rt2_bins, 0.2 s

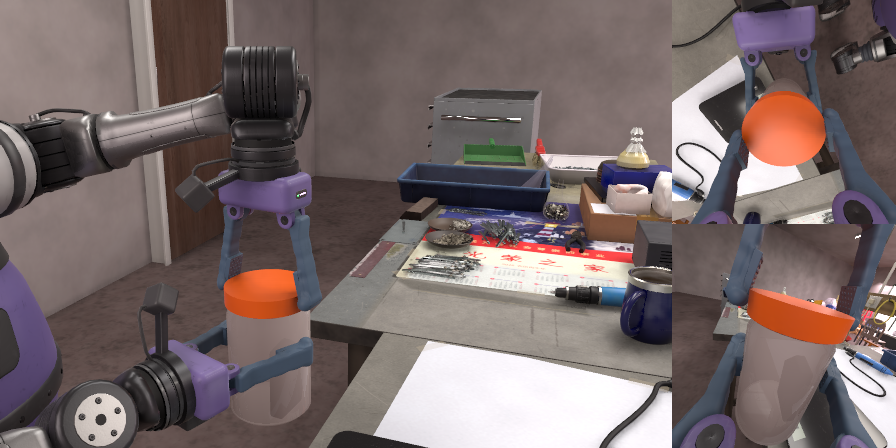R 494 87 929, 34 94 0, 94 -34 0, 85. L 495 91 991, 0 0 -100, -98 18 0, 89. Camera 774 -462 1240, -33 90 -28, 94 34 0

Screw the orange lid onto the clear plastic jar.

0 128 128 128 128 128 128 62 128 128 128 128 128 44 51
